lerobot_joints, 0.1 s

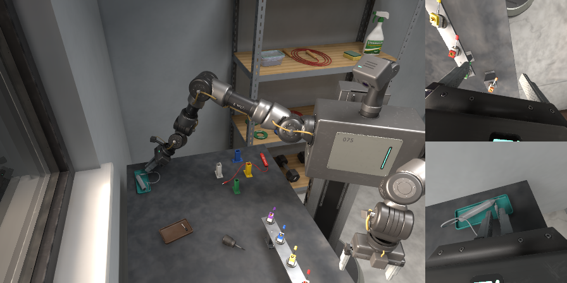R joints 20 114 -111 94 26 -22 -36, 102 -886 49, 32 -67 -67, -90 -44 1, 16. L joints 131 -12 -133 85 -40 44 -169, 527 -22 208, 0 0 -100, 0 100 0, 110. Torso joints 667. Base. Camera 1071 -319 975, -79 -20 -58, -24 97 -1
{"right_j1.pos": 20.0, "right_j2.pos": 113.5, "right_j3.pos": -111.2, "right_j4.pos": 93.9, "right_j5.pos": 26.4, "right_j6.pos": -22.2, "right_j7.pos": -35.5, "right_grip.pos": 14, "left_j1.pos": 131.3, "left_j2.pos": -11.5, "left_j3.pos": -133.0, "left_j4.pos": 85.1, "left_j5.pos": -39.8, "left_j6.pos": 44.2, "left_j7.pos": -168.9, "left_grip.pos": 100, "t1.pos": 667.1, "forward.pos": 0.0, "left.pos": 0.0, "turn_left.pos": 0.0}

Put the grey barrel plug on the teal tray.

{"right_j1.pos": 20.8, "right_j2.pos": 110.9, "right_j3.pos": -114.0, "right_j4.pos": 91.9, "right_j5.pos": 30.1, "right_j6.pos": -23.9, "right_j7.pos": -36.8, "right_grip.pos": 14, "left_j1.pos": 131.3, "left_j2.pos": -11.5, "left_j3.pos": -133.0, "left_j4.pos": 85.2, "left_j5.pos": -39.8, "left_j6.pos": 44.1, "left_j7.pos": -168.9, "left_grip.pos": 100, "t1.pos": 667.2, "forward.pos": 0.0, "left.pos": 0.1, "turn_left.pos": 0.0}
